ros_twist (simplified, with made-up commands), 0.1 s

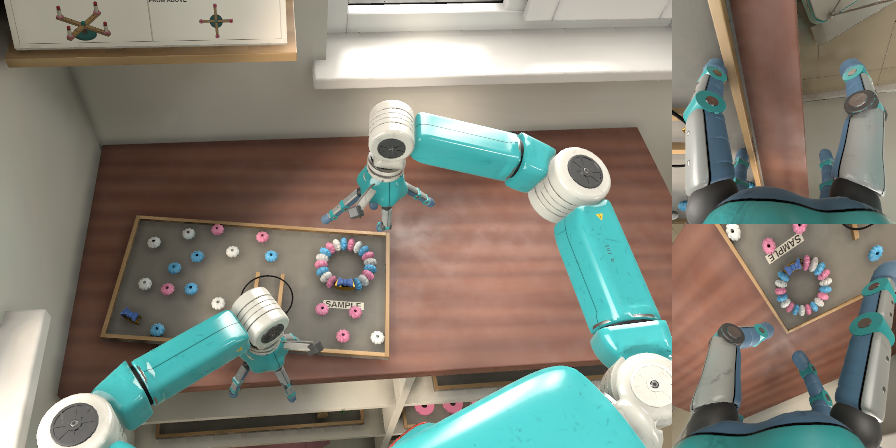R 516 -137 211, 1 0 -100, 97 -26 0, 32, tips 0 -23 124, 93 0 111, 0 22 123, -97 0 108. L 418 129 17, 2 0 -100, -97 -25 -1, 126, tips 0 72 123, 72 0 123, 0 -71 123, -73 0 123. Base. Camera 7 246 1080, 49 -29 -82, -46 -89 4

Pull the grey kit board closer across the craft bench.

right_twist: {linear: {x: 0.000, y: 0.000, z: 0.000}, angular: {x: 0.00, y: 0.00, z: 0.00}}
right_gripper: {position: 0.032}
right_thumb: {thumb_x: 0.000, thumb_y: 0.000, thumb_z: 0.000}
right_index: {index_x: 0.000, index_y: 0.000, index_z: 0.000}
right_middle: {middle_x: 0.000, middle_y: 0.000, middle_z: 0.000}
right_ring: {ring_x: 0.000, ring_y: 0.000, ring_z: 0.000}
left_twist: {linear: {x: 0.002, y: -0.009, z: 0.071}, angular: {x: 0.00, y: 0.00, z: 0.00}}
left_gripper: {position: 0.126}
left_thumb: {thumb_x: 0.000, thumb_y: 0.000, thumb_z: 0.000}
left_index: {index_x: 0.000, index_y: 0.000, index_z: 0.000}
left_middle: {middle_x: 0.000, middle_y: 0.000, middle_z: 0.000}
left_ring: {ring_x: 0.000, ring_y: 0.000, ring_z: 0.000}
cmd_vel: {linear: {x: 0.000, y: 0.000}, angular: {z: 0.00}}
